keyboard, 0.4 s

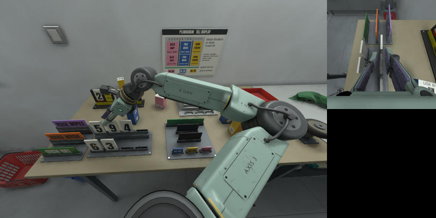R -230 325 314, -70 71 -4, -5 0 100, 19. Base. Camera 454, 0 65 76, 100 0 0

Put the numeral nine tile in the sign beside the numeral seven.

> f4
